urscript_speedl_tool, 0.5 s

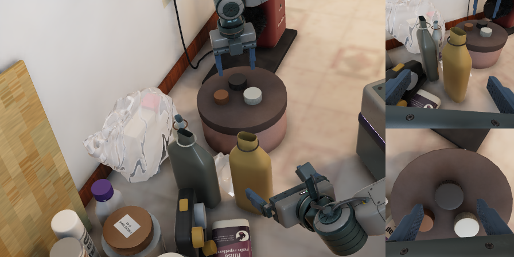R -19 915 1089, 0 100 0, 99 0 14, 76. L 42 850 641, -42 41 81, 90 7 43, 110. Camera 1110, -11 72 69, 99 15 0

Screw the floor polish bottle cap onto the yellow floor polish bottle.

speedl(in_tool([0.005, -0.003, 0.060, 0.00, 0.00, 0.00]), a=5) # right
rq_move(79) # right
speedl(in_tool([0.000, 0.000, 0.000, 0.00, 0.00, 0.00]), a=5) # left
rq_move(0) # left
